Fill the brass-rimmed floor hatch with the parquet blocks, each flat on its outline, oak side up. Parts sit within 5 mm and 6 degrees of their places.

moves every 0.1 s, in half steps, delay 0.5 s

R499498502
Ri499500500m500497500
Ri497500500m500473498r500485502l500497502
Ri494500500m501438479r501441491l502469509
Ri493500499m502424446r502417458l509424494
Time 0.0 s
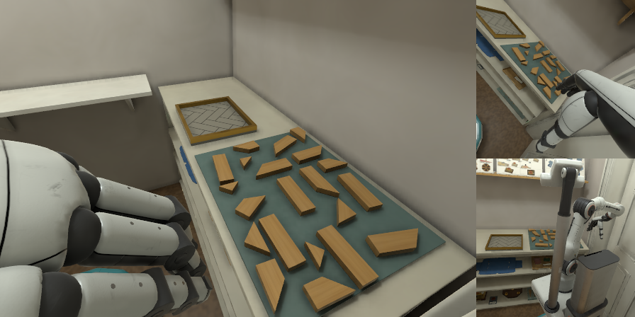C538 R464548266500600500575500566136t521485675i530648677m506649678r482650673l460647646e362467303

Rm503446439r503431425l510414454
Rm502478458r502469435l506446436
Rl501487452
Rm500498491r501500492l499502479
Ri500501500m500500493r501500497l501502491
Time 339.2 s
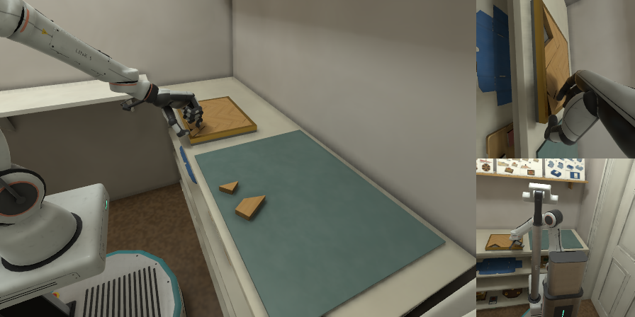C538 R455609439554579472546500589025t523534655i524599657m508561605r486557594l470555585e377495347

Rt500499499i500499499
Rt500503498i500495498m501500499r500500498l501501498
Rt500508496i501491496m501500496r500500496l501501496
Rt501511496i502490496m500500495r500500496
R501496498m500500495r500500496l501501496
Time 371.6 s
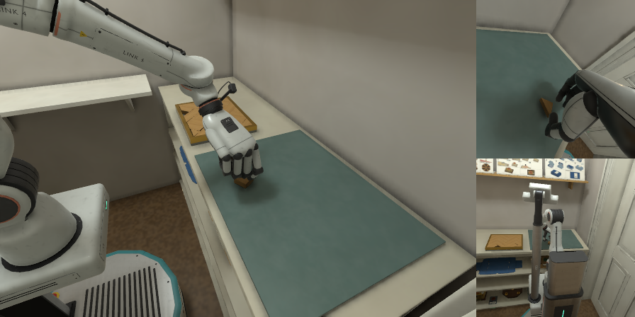C538 R498607374500600500564500423017t524540655i524594656m509562605r486557594l470555585e393497347

R508500497499544502500t500499501r500500501
R506504496499532502500
R503508497502520501500
R501510498502512501500
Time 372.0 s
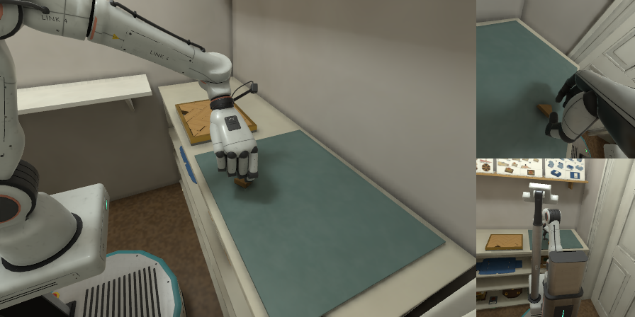C538 R500607373501600500529500404015t524541654i524592656m509562604r486557593l470556584e404502354

R499508497500504500500
R499506497
R499504497
hold
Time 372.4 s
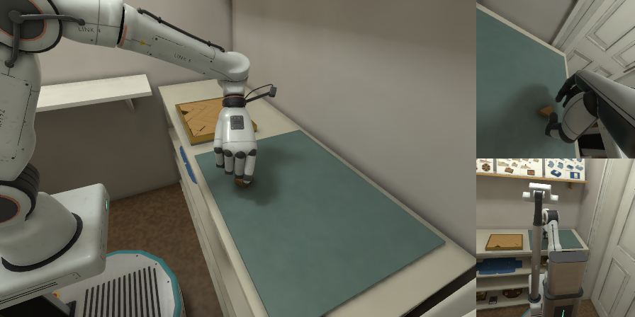C538 R502608373500600500503500400016t524540655i525594657m509562605r486557594l470555585e411507357

hold
hold
R499504497
R499512497
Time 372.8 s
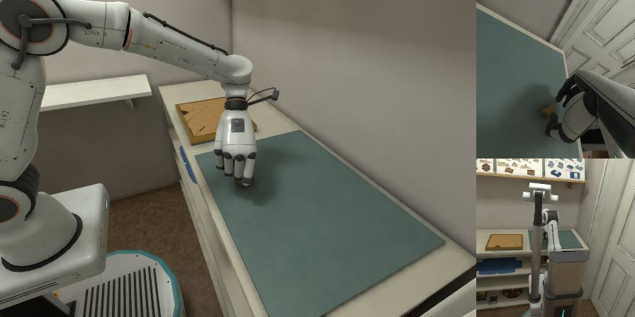C538 R502610373500600500501500400016t524540655i525594657m509562605r486557594l470555585e412508358

R500518496
R500516496
R499514497
R499510497
R499506497
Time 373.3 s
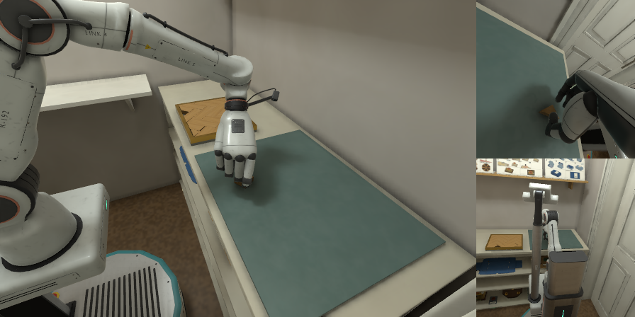C538 R502611373500600500501500400016t524540655i525594657m509562605r486557594l470555585e413508358

hold
R498500499
Rt500503500i500497500
Rt500506500i500495500
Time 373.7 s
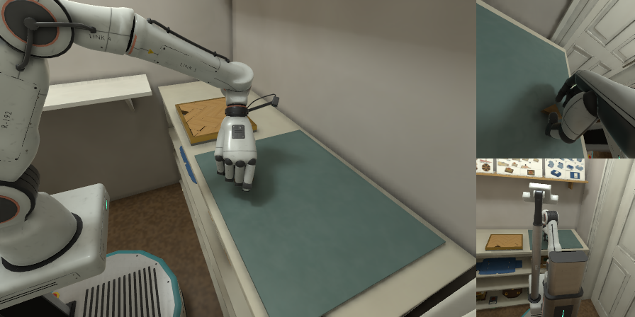C538 R502615372500600500501500400016t524540655i525594657m509562605r486557594l470555585e414509358

Rt500505500i500495500
Rt500499500i500498500
Rt501501498i501496498m500500499r500500499l500500499
Rm500500497r500500496l500500497
Rt501504498i501496498m500500496l501500496
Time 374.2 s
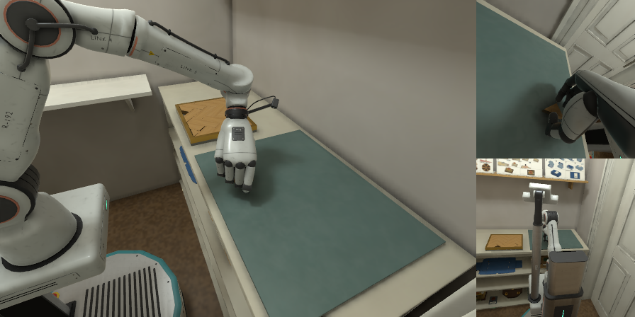C538 R502615372500600500501500400014t524541655i525592657m509562605r486557594l470555585e414509358

R498492499t500503499i500497499m500500496r500501496l501501497
R498486499m500500497l500501498
R499476497t500504499i500497499m500500497r500501498l500501498
R499472497t500505499i500496499r500501498
R501470498i501495499m500501497r500501497l500500498
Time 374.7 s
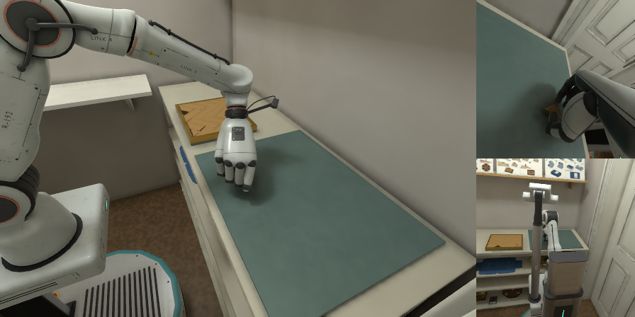C538 R502615372500600500501500400011t525543654i525589656m509562603r486557591l470556583e414509358

R498476499t501506498i501494498l500500498
R498484499t501507498i501493497m500500497r499501497l500501498
R498490499t501508498i501492497m500500498l501501498
Rt501509497m500500498r500501498
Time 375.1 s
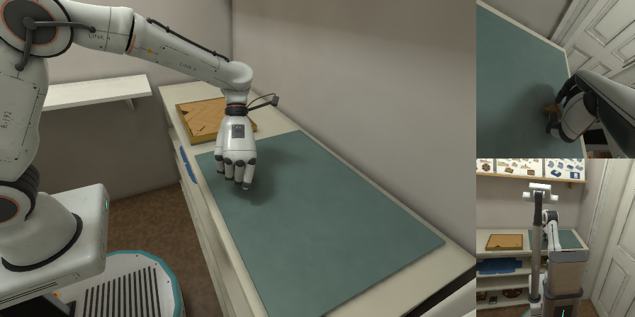C538 R502611372500600500502500400010t524543654i525589656m509562599r486558588l470557579e413508358

Ri502491496m500501498r500501498l501500498
Rt501510496i502490496m500501498r500501498
Rt501511495i502490495m500501497r499501497l500501498
R499498502500498500500t501507497i501494497m500501496r499501497l500501498
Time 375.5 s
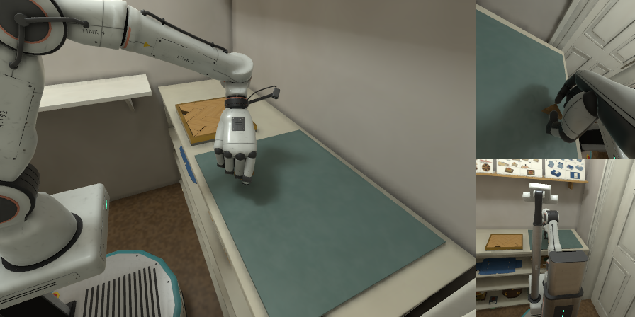C538 R502608372500600500501500400011t524544655i525588657m509562596r486559585l469557577e412507357

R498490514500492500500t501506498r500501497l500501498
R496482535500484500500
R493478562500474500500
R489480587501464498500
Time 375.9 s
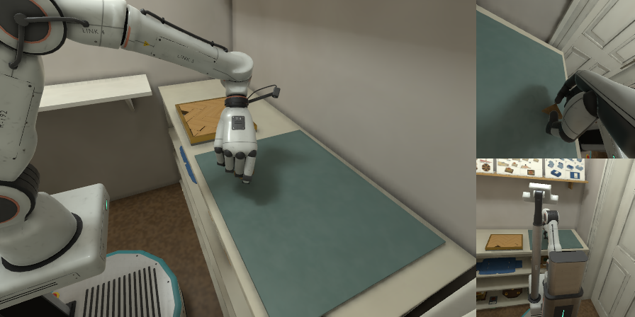C538 R502607372500600500501500400011t524544655i525588657m509564593r486560582l470558575e412507357

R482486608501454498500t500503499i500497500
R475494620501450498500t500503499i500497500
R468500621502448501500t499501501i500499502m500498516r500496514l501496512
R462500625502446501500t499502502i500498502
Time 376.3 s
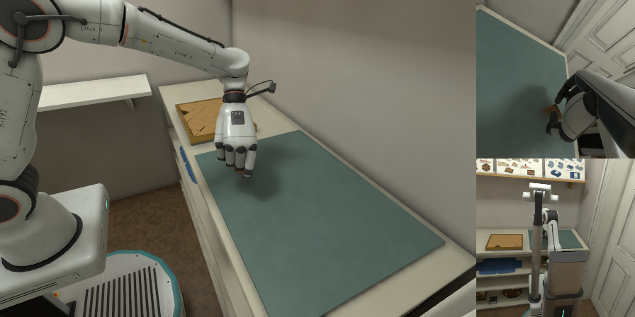C538 R501605380500600500513500401005t525548654i526584655m509564589r486561580l469559573e410507359

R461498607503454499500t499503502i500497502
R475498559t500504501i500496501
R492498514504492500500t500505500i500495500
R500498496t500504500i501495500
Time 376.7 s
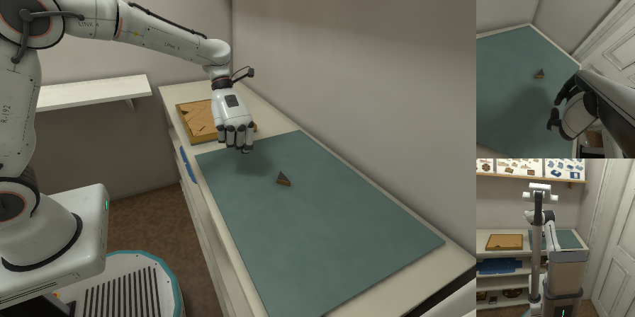C538 R497603405500600499548499412000t525551653i526581655m509563593r486559583l469557575e404506365

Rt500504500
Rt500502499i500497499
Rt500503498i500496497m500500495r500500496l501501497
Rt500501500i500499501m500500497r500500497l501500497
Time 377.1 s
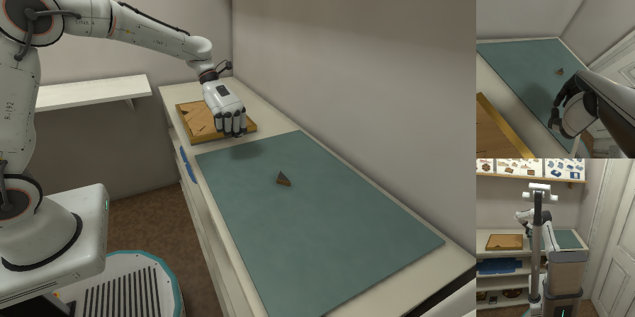C538 R492603420500600499565499424000t525555655i526577657m509562605r486557594l470555585e401506368

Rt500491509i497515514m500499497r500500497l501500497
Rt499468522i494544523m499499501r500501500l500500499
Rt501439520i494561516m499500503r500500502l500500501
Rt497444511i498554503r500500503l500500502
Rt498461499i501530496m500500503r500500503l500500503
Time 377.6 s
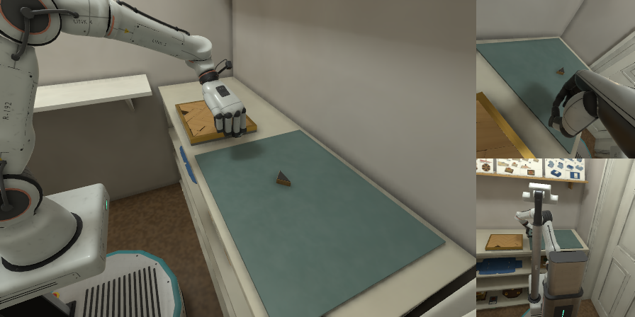C538 R492603420500600500565500424000t524557655i526575657m509562602r486557592l470556583e401506367

Rt498484497m500500501
hold
hold
R502498496498498499500t500507501i500489502
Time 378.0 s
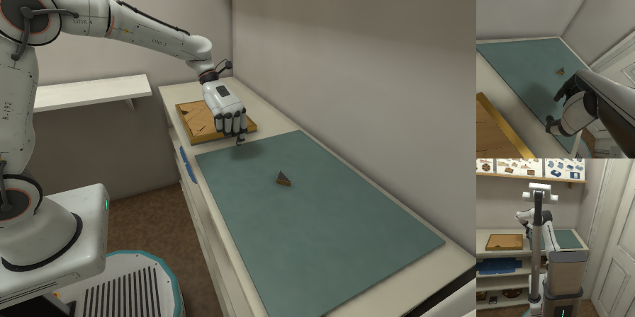C538 R492603420500600500565500424077t524501679i520637679m508562604r486557592l470555583e401506367

R504498491494494498500t500512501i500483502
R507498488493490497500t499515501i500484501
R512498483491486496500t499512500i500489500
R515498480488484497500t500511500i500489500
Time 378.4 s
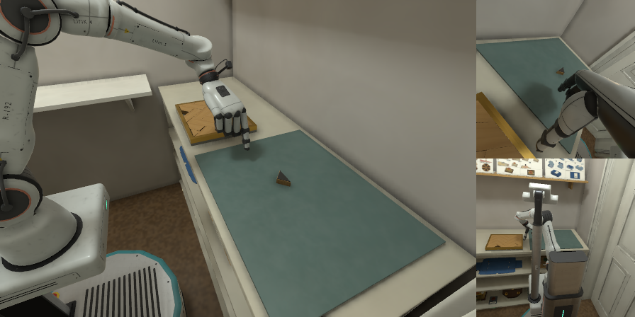C538 R492603420500600500565500424098t522485676i521648676m509562605r486557594l470555585e401506367

R518498479486482496500t500511500i500488500
R518498477485482496500t500511500i500489500
R518498477485480496500t500510500i500489500
R518498477486480496500t500510500i500488500
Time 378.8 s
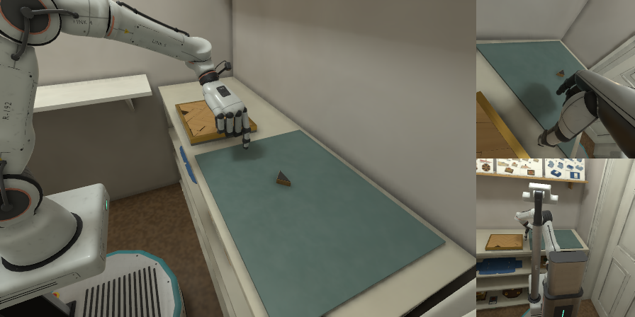C538 R494603418502600495570495429073t521501677i521629678m508562605r486557594l470555585e400506367

R518498477486482496500t500510500i500488500
R518500477485482496500t500510500i500488500
R518498479484482497500t500510500i500494500
R518498479486482498500t500510500i500494500
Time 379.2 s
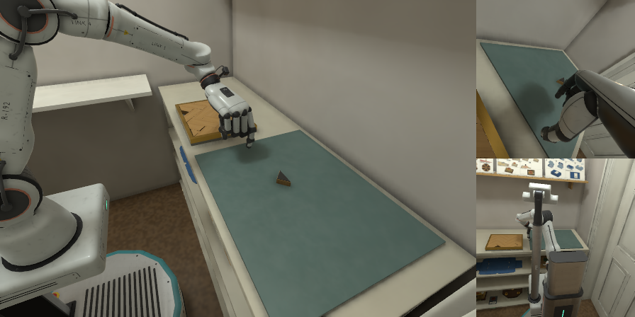C538 R498603413505599484580486441052t521515677i521614678m508562605r486557594l470555585e400505366

R518498479486482498500t500501500i500498500
R517500477483482499500t500503499i500492499m500500499r500500499l501500499
R518500477485482500500t500502500i499497500m500500501r499500500l501500500
R518500477485482500500t500505500m500500501
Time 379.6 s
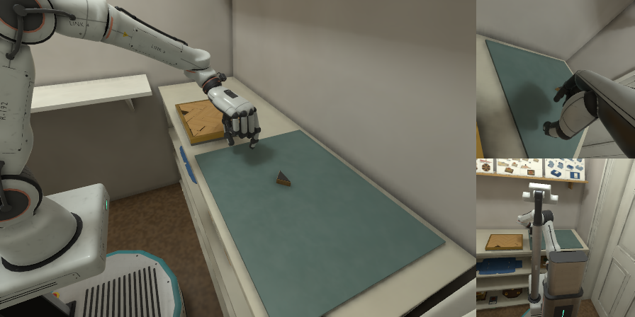C538 R502603408510596475586479453035t521525677i522601678m509562605r486557594l470555585e400505365

R518500477483484499500t500504500
R518500479482484501500t500504499i500495499m500501500
R518500479484482502500t500502500i500500499r501500500
R518500477484482502500
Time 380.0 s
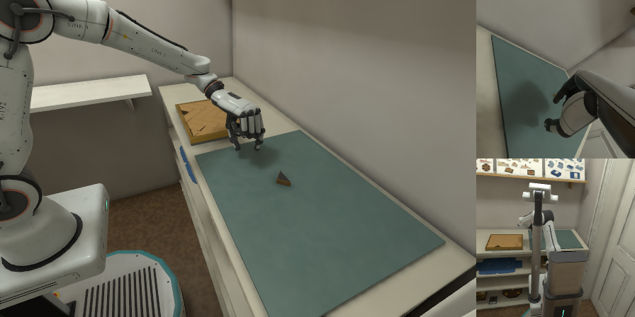C538 R507603403514592465592475470025t521532676i522595678m509561605r486557593l470555584e401505364

R518498477484484502500i500502500
R518500477483484504500
R517500477483484504500
R518500477483484504500
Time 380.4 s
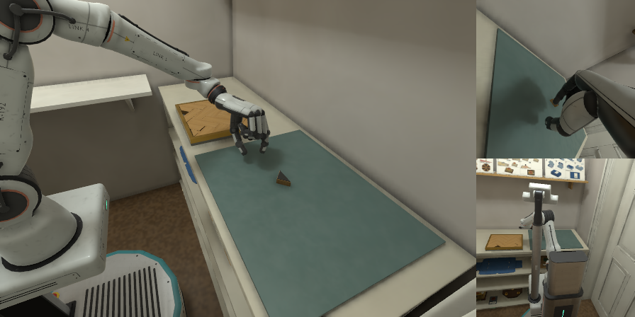C538 R511603399517588456595473484020t522537676i522594678m509562605r485557594l470555584e401505363

R518500479483486504500
R518500479481486503500
R517500477481486505500
R518500477482486506500
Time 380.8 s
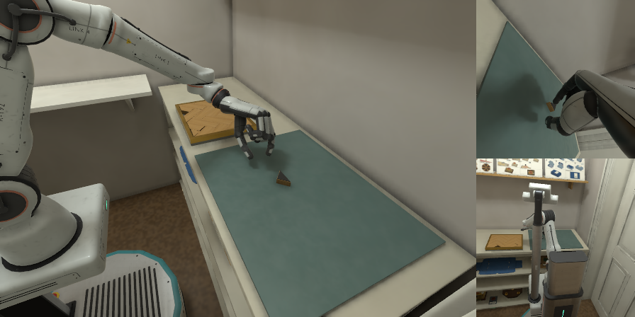C538 R515603394521582447597475499021t521536677i522596678m509562605r486557594l470555585e403505362

R518500477482486506500
R518500479482486506500
R518500477482486507500
R518500477482488507500
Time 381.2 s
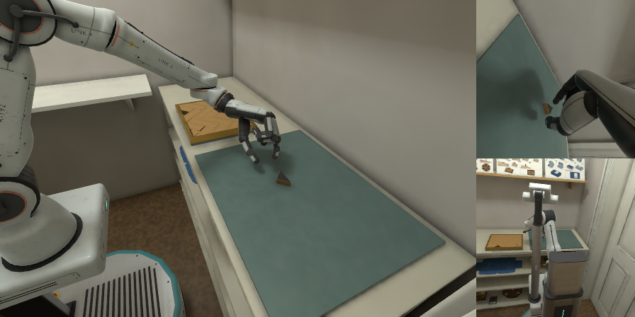C538 R520603389525575439597479513021t521536677i522596678m509562605r486557594l470555585e404505362

R518500479482488507500
R515500480484488506500
R515500480485490504500
R511504485489494504500
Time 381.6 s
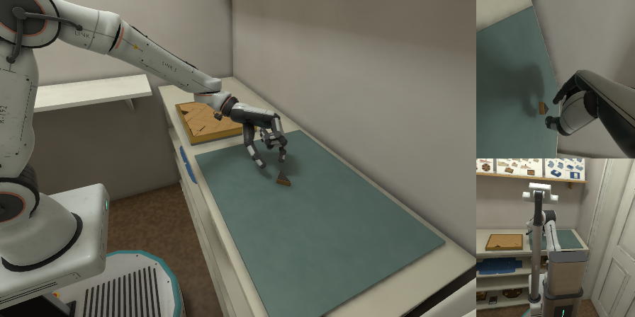C538 R524603384528567431596487526021t521536677i522596678m509562605r486557594l470555585e406506361

R506506492494496504500
R502508494497498501500
R500512496
R499512497
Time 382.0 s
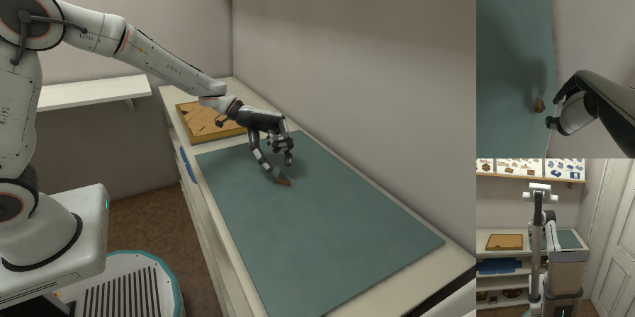C538 R528603380530559425594497535021t521536677i522596678m509562605r486557594l470555585e408507361

R498508499
hold
hold
hold
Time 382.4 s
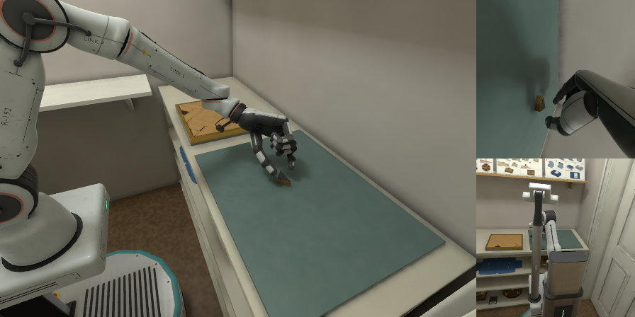C538 R530606378531556423593500538021t521536677i522596678m509562605r486557594l470555585e410508362

R499498497
hold
R499500497
R499504497
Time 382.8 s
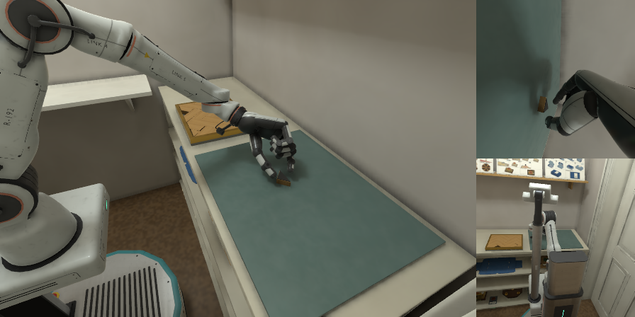C538 R530607378531556423593500538021t521536677i522596678m509562605r486557594l470555585e410508362

R499510497
R498514499
R498516499
R498516499
R499516497
R499514497
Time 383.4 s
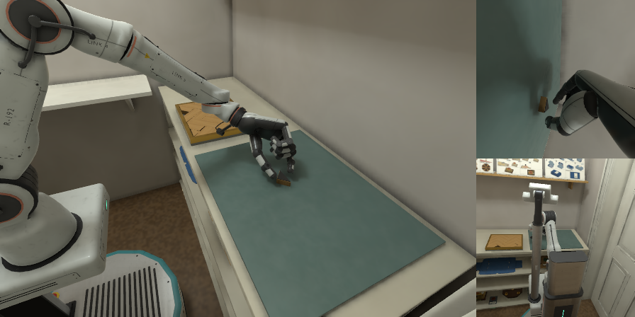C538 R530608378531556423593500538021t521536677i522596678m509562605r486557594l470555585e411508362

R499510497
R500506500
hold
Rt500503500i500499500
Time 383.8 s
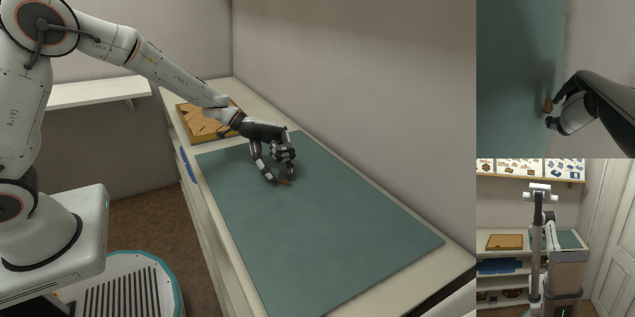C538 R530612378531556423593500538021t521536677i522596678m509562605r486557594l470555585e412510363

Rt500505500i500497500
Rt500505500
Rt500505500i500497500
R499498497t500504500i500496500
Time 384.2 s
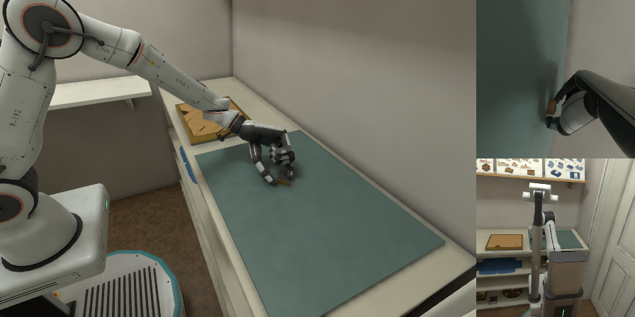C538 R530614378531556423593500538021t521537677i522596678m509562605r486557594l470555585e413510364

Rt500504500
Rt500501499i500499499
Rt500505498i500496498m500500497r499500497l500500498
Rt500507498i500494498m500499495r500500496l501500496
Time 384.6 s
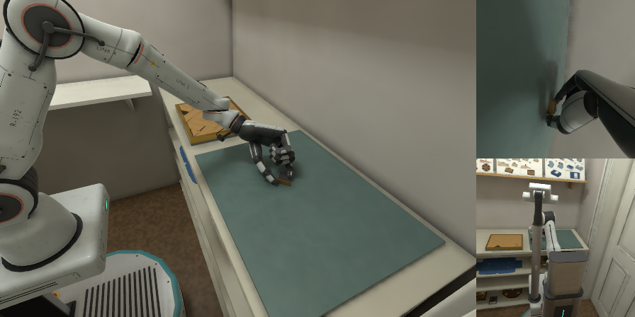C538 R530614378531556423593500538014t522542677i522593678m509562605r486557594l470555585e413510364

R499492497507500503500m500500495r500500496
R500486496515500506500m500500495r500500496l501501496
R501478492526500511500m500500496r500500496l501501496
R499474491537500516500m500500496r500500496
R502470490543500516500m500500496r500501496l500501497
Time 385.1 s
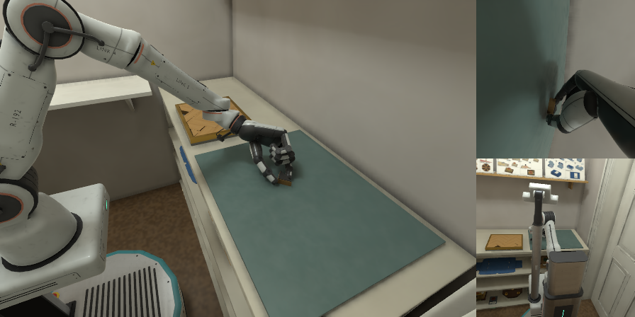C538 R530614378531556423593500538013t522543676i522592677m509562604r486557592l470555583e413510364

R503472488547500518500m500500496r499501496l500500497
R504476491543500516500m500500496r499501496l500501497
R504480491538500514500m500500496r499501497l500501497
R502486490536500513500
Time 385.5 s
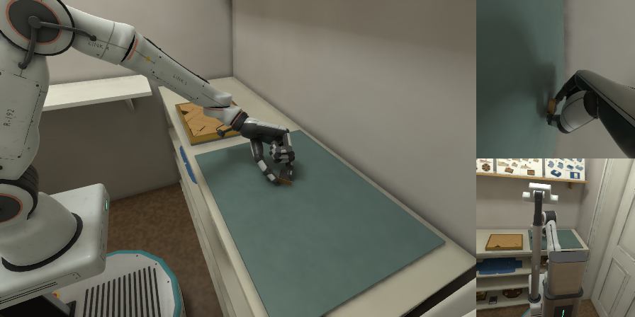C538 R530611378526571434593501537012t521544676i522592677m509562597r486557586l471556578e409506358

R502490490534500512500m500501498r500502498l500501498
R502490490532500512500
R502490490530500511500
R502492490531500513500m500501499r499502499l500501500
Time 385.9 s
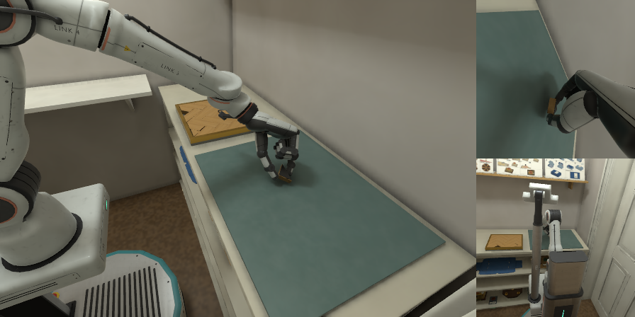C538 R530608377517588456593501538012t521544676i522592677m509562592r486558582l470557574e405502349

R502494490531500513500
R502496490533500514500
R502496490536500513500
R502500490541500515500
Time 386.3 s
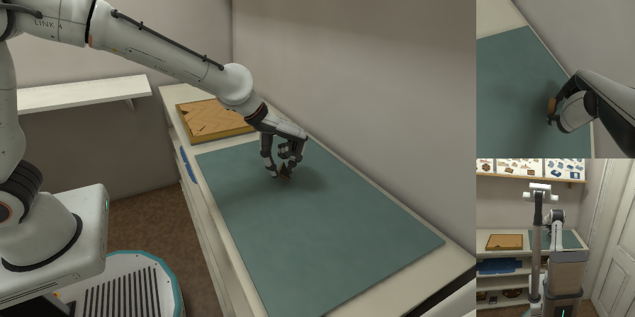C538 R530607377509597478593500538012t521544676i521592677m509563590r486560580l469559572e405501344

R503502488548500520500
R504504486553500523500
R504506486556500522500
R504508486556500522500
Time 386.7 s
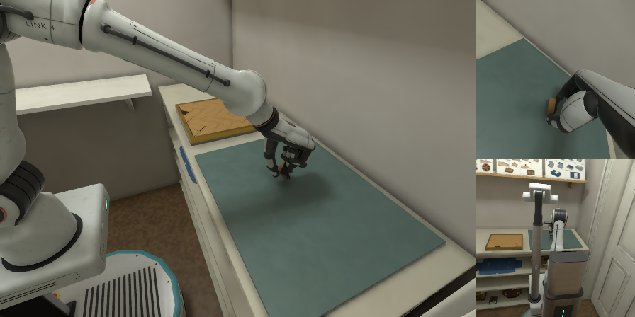C538 R531606376499600500592501538013t521544676i521592677m509564589r485561579l468560572e408502340

R503508488554500521500
R503510488552500520500
R500510489548502520500
R499508493539500517500
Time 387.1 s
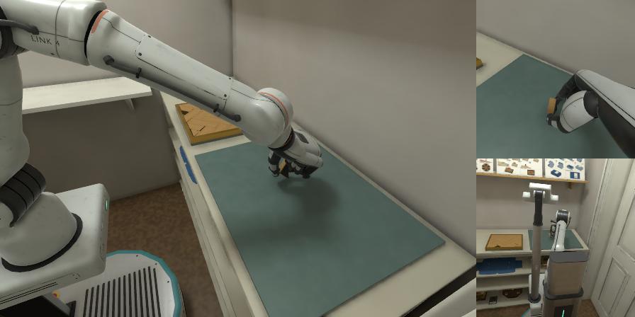C538 R531606376485593534592501538013t521544676i521592677m509564589r485561579l468560572e418507334

R499506497528500512500
R498504499517500507500
hold
hold
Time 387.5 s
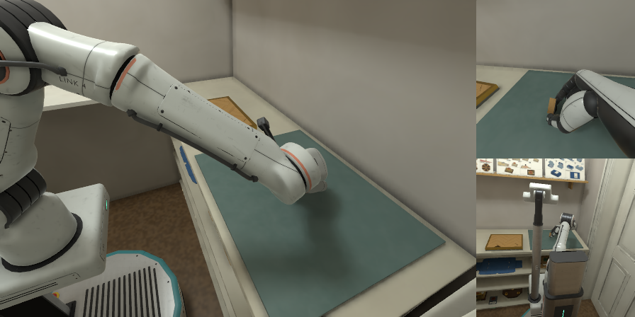C538 R532607375473571565592500538013t521544676i521592677m509564589r485561579l468560572e430517326

hold
hold
hold
hold
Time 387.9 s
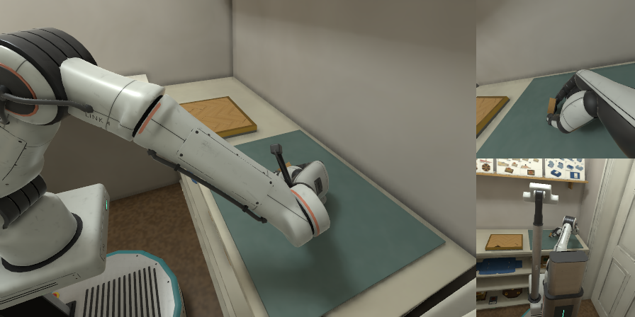C538 R532607375468556576592500538013t521544676i521592677m509564589r485561579l468560572e435521324

R497498501
hold
R497498501
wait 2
R497504501
R497510501498500499500
R497510503483500493500
R495502507463500484500
R493496512449500478500
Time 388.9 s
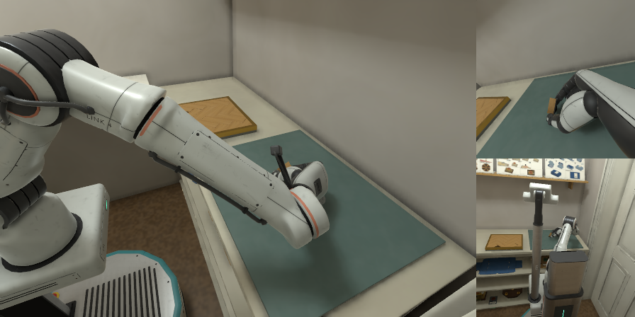C538 R531608375468556576592500538013t521544676i521592677m509564589r485561579l468560572e435521324

R491498511440500477500
R493500512440500477500
R493500512449500478500
R494500508461500483500
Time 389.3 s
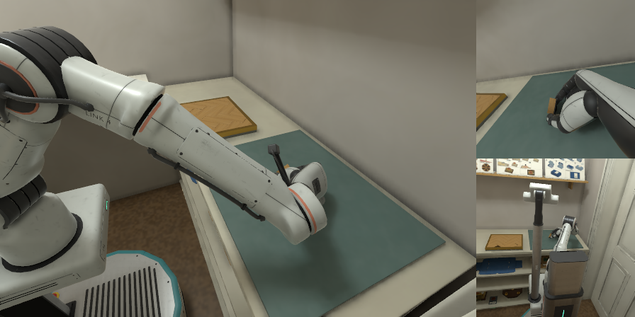C538 R531610375472567569592500538013t521544676i521592677m509564589r485561579l468560572e431518326

R495500507472500488500t500505499i501496500
R497500501485500494500t500502500i500499500
Rt500499500i500501500
R498500499
